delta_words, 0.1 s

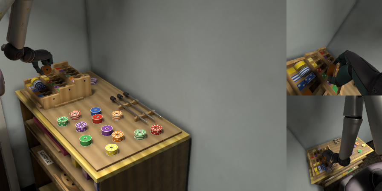R -457 613 1449, 11 92 36, 47 -37 80, 27, tips 15 17 124, 15 73 126, 7 44 66, -10 41 59, -21 41 53. Base. Camera 784, 0 46 89, 100 0 0

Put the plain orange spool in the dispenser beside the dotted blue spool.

R left 16 down 31 away 1 tipaway 3 cw 5 tipleft 8 close 15t500507499i501494498m500500500r500500500l500500500 B500500500
